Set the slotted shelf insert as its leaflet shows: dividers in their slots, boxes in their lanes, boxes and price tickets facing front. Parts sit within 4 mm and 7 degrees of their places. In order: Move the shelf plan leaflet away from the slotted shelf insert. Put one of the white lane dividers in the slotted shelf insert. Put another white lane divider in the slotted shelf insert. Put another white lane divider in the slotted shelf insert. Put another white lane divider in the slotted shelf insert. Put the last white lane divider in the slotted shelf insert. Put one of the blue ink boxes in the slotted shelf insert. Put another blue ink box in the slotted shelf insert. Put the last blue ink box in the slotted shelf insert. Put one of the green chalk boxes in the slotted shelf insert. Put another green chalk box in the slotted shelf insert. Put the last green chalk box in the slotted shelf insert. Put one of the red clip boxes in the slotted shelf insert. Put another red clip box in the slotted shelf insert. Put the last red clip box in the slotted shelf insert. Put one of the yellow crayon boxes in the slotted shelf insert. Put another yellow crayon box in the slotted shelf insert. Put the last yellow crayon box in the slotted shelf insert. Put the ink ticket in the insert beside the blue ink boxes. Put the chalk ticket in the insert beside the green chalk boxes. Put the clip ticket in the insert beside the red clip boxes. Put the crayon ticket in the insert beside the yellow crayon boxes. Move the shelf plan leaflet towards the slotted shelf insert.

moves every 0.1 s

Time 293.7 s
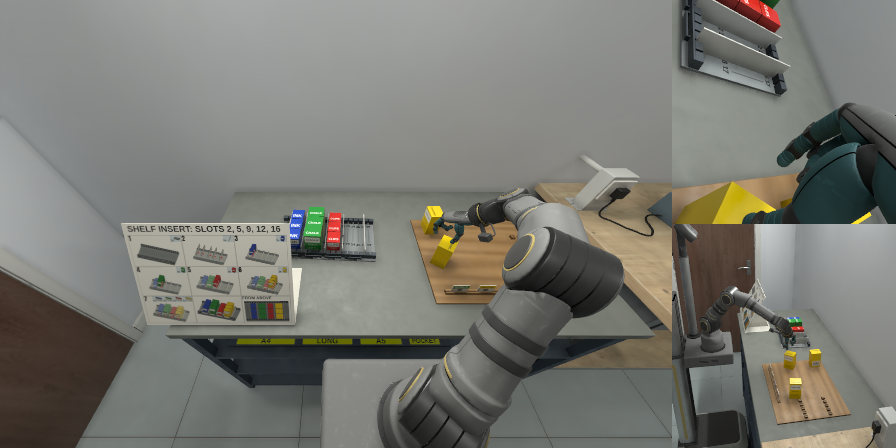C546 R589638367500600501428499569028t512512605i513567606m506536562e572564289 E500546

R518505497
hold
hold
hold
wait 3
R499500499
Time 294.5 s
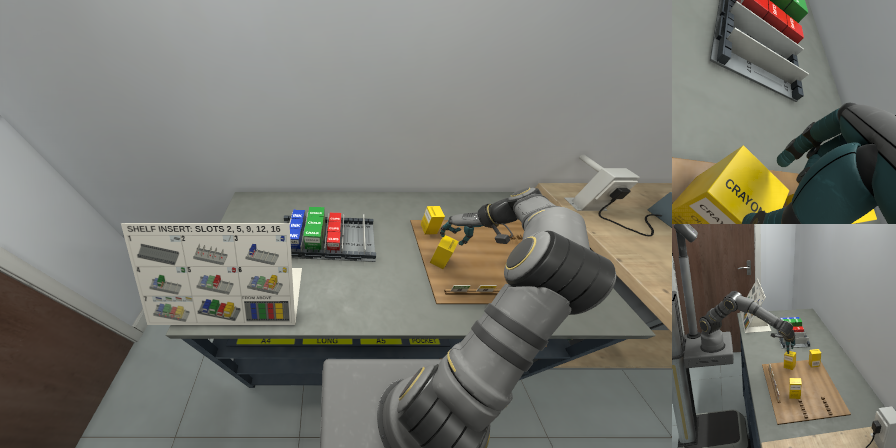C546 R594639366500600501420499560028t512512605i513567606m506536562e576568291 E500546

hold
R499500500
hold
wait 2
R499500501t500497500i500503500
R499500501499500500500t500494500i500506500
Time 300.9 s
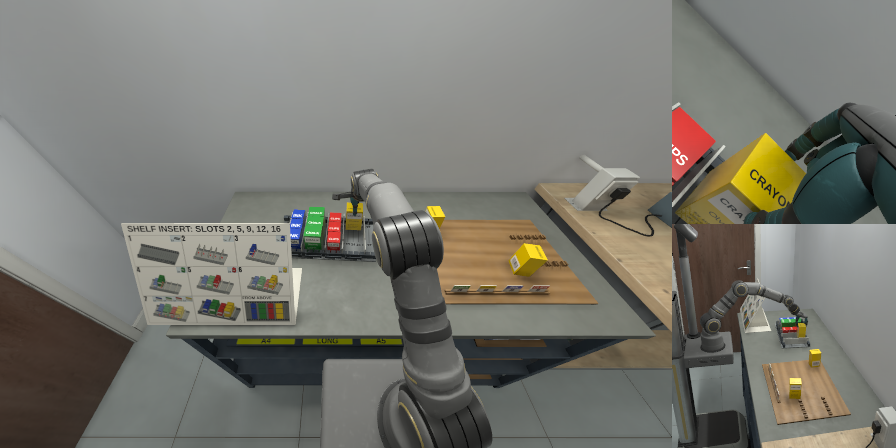C546 R520642403498600499505501600027t512513605i512567605m506537553e529569303 E500546

R501514502
R501511501
R501510501
R501506500
hold
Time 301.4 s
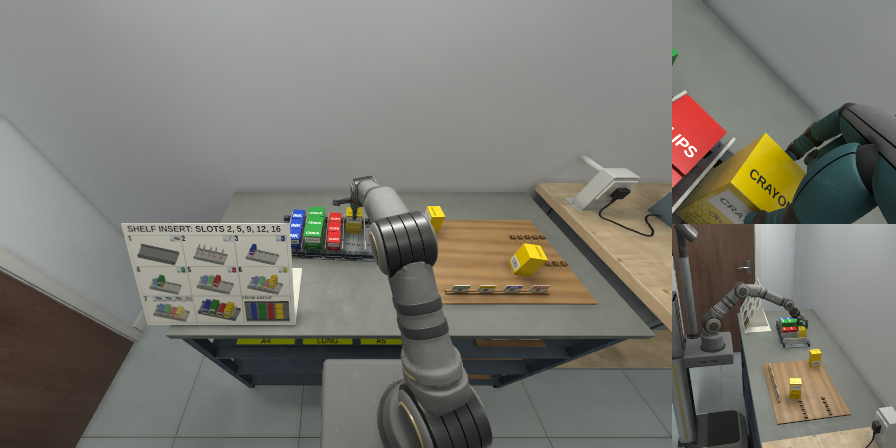C546 R520647403498600499505501600027t512513605i512567605m506537553e529571305 E500546

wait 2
R501500500t500513498i502487499
Rt500504500i501496500
Rt500499500i500501500
Rt500499500
Rt500498500i499501500
Rt500498500i500502500
Rt500495500i500505500m500500501
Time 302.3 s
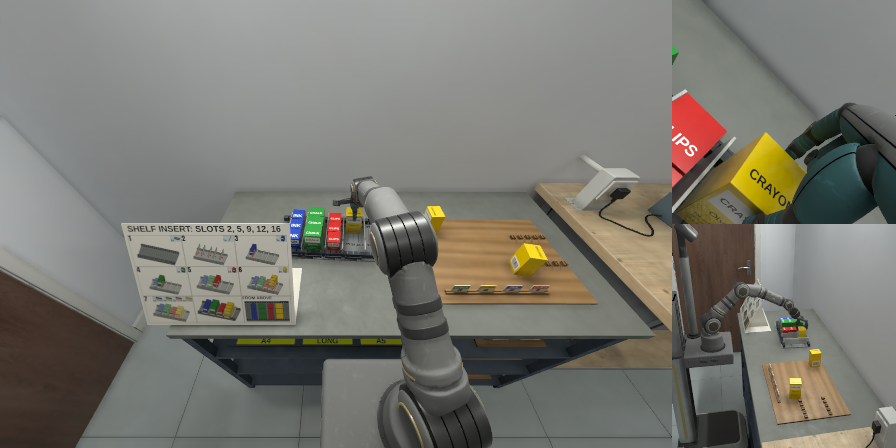C546 R520647403498600499505501600031t512510605i512570605m506537553e529571305 E500546

Rm500499505
Rt501497500i501501500m500498506
Rm500499506
Rm500500505
hold
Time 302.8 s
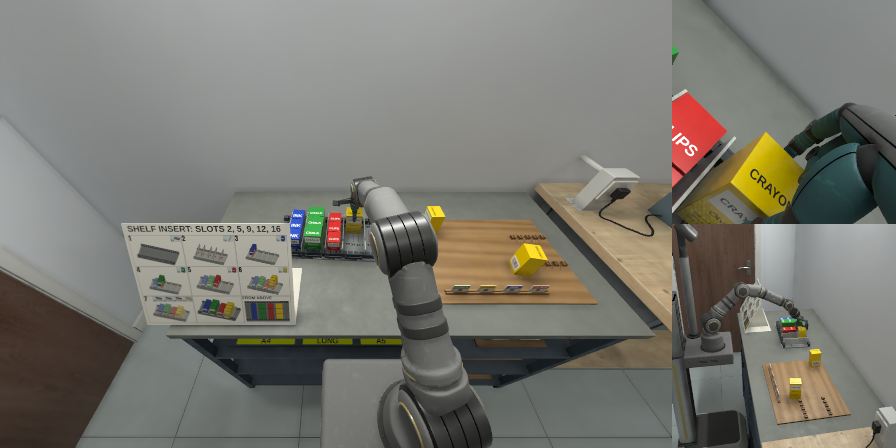C546 R520647403498600499505501600036t513506605i513573605m506536560e529571305 E500546

hold
R501484500t500495500i500505500
R505470500
R527467500501499500500
R551476500500498500500
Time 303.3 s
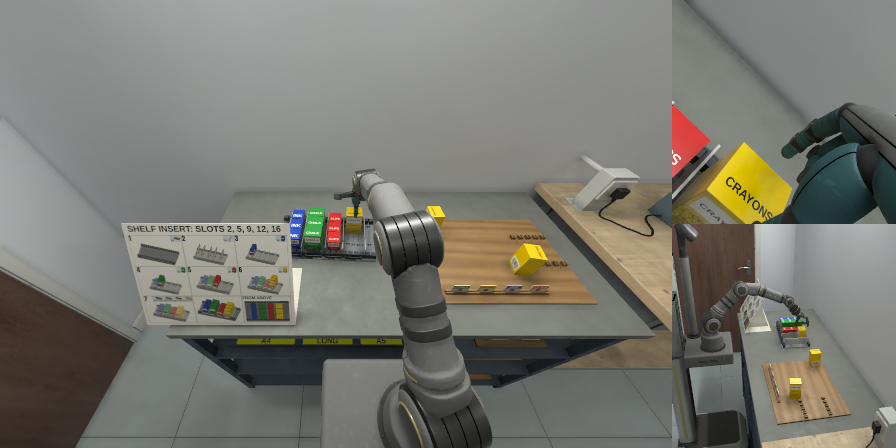C546 R521641403498600500505500600042t512502605i513577605m506536562e531568303 E500546

R570487501500498500500
R575492501500497499500
R577497501500497499500
R577498500500497499500
R577500500500498500500
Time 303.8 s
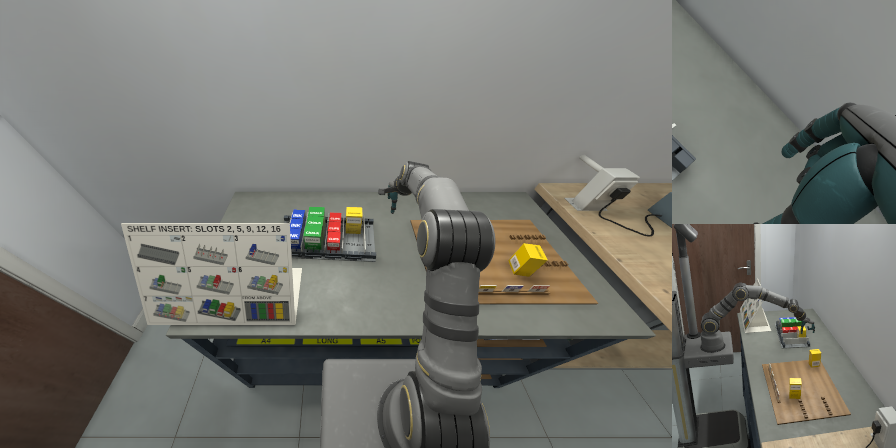C546 R555636404500600500501500600044t513501605i513577605m506536562e548567303 E500546

R576501500500498500500
R575503501501498500500
R572505501501497499500
R561508500
R546509500500498500500
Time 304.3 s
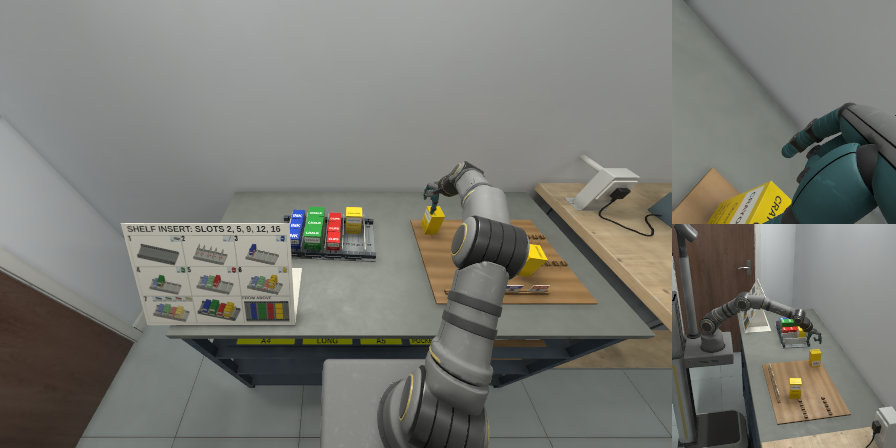C546 R588637404500600500497500600044t513501605i513577605m506536562e564576306 E500546

R527508500
R512504500
hold
hold
hold
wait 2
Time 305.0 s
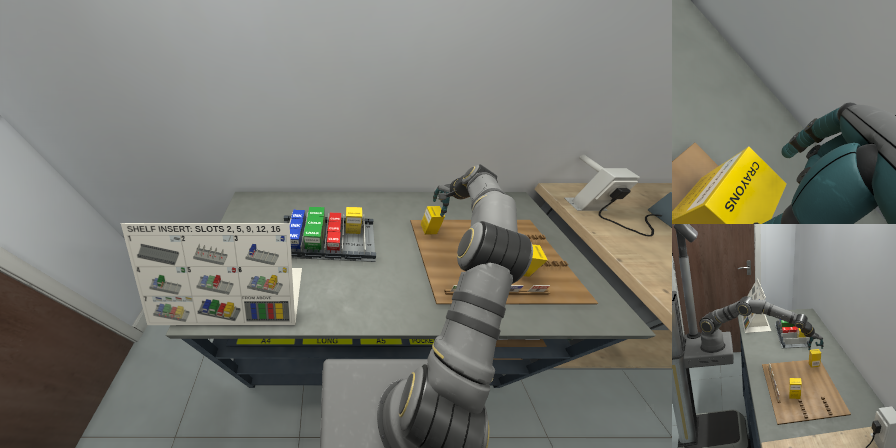C546 R594640404500600500496500600044t513501605i513577605m506536562e568579307 E500546

R499499501
hold
hold
hold
R499503500
R499507500
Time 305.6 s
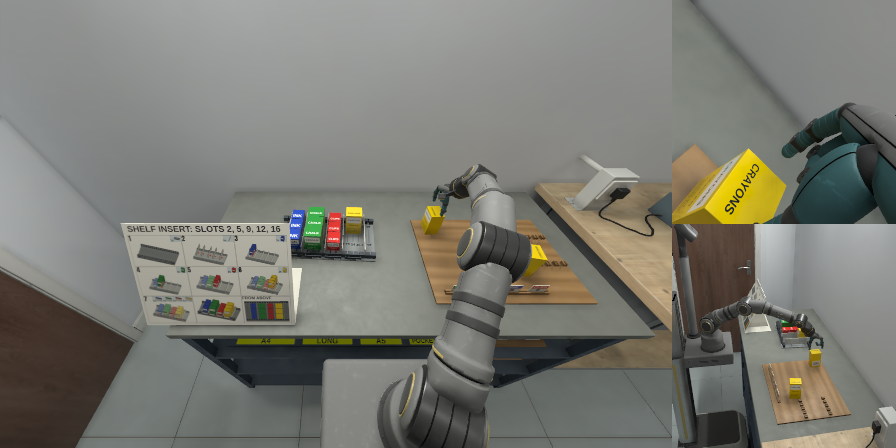C546 R594640404500600500496500600044t513501605i513577605m506536562e568580307 E500546

R499512500500501500500
R500516500
R500516499
R500514500
R500508500
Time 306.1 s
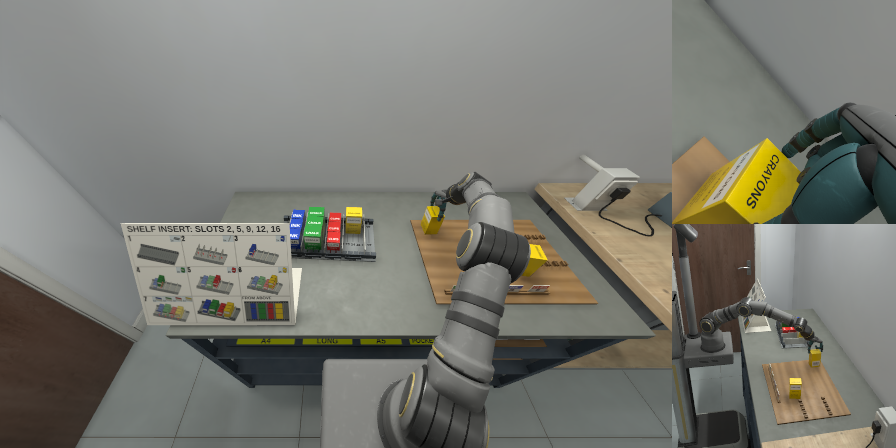C546 R594646404500600500497500600044t513501605i513577605m506536562e569581308 E500546

hold
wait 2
Rt500502500i500497500
Rt500504500i500495500
Ri500495500
Rt500504500i500495500
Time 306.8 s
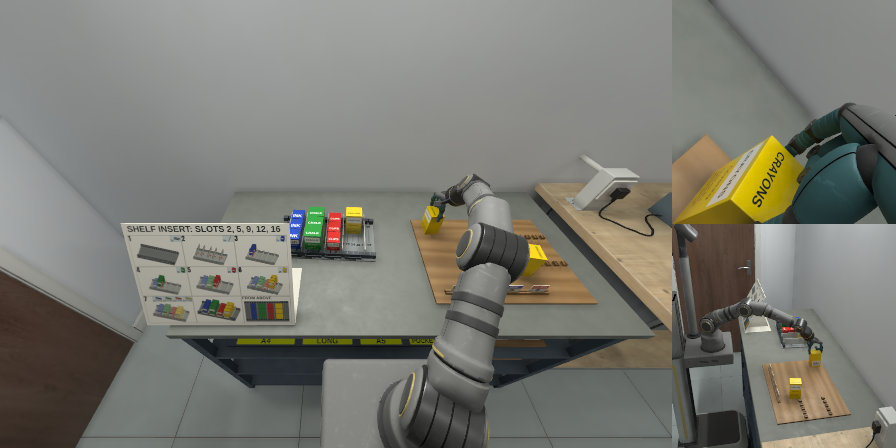C546 R594647404500600500497500600039t513503605i513573605m506536562e569581308 E500546

Rt500501500i500495500
Ri500499500
Rt500506500i500493500
Rt501514500i501487499m500500498
Rt501517499i501483498m500500497
hold
Rt501518499i501482498m500500497
Rm500500497
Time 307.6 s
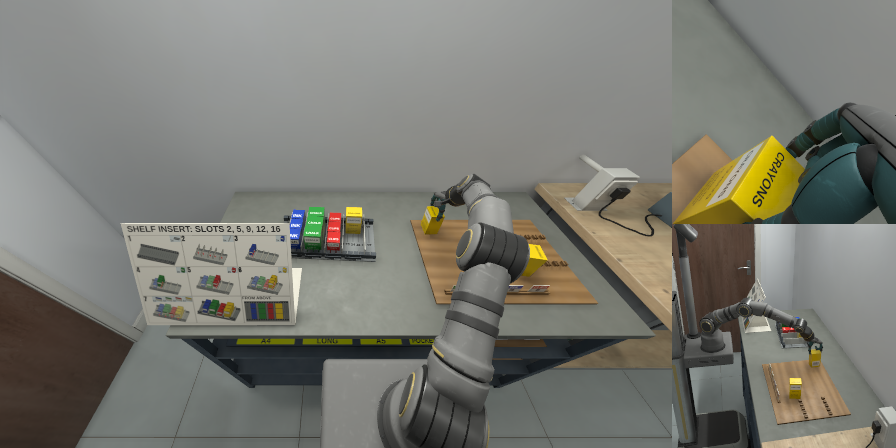C546 R594647404500600500497500600035t513505605i513570605m506536559e569581308 E500546

hold
Ri502483498m500500497
R500497500
R498484499500498500500
R493468499500496500500m500501498
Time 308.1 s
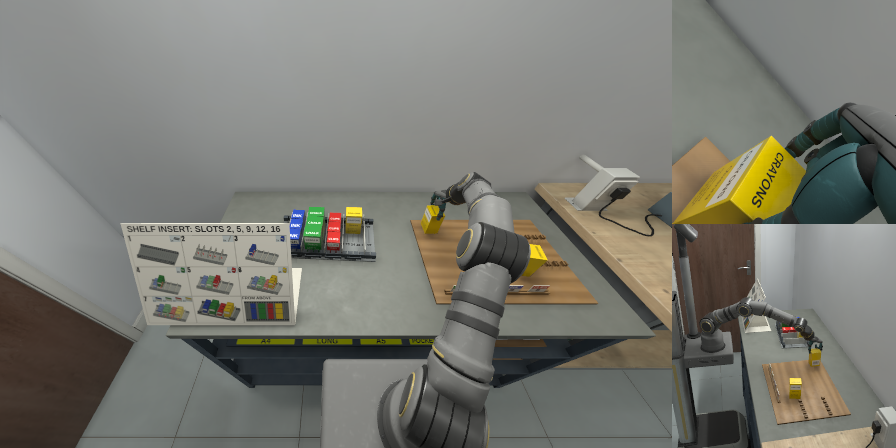C546 R593644404500600500495500600035t513505605i513570605m506536555e568581308 E500546

R477455498500488500500
R459452496500480500500
R444455494500471500500
R436462491500467500500
R433470490500464500500
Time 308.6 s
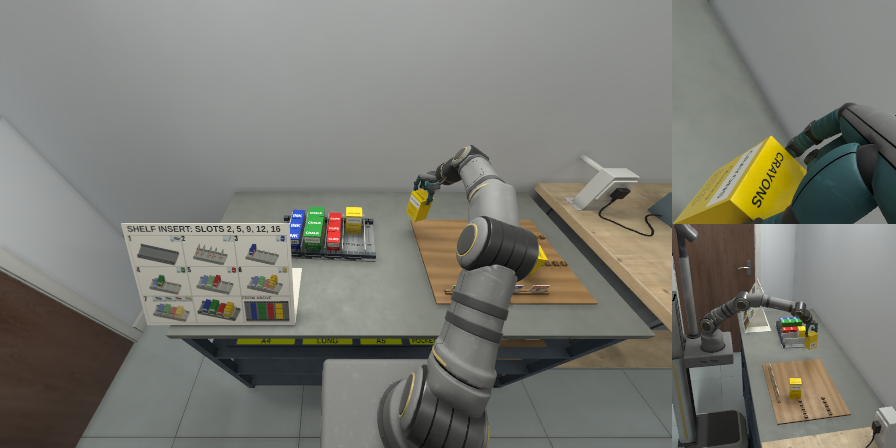C546 R576626402500600500465500594036t512505605i513570605m506537553e565573304 E500546

R432476488500463500500
R432481486499463500500
R433484485499463500500
R435487484499463501500
R437491483500463501500
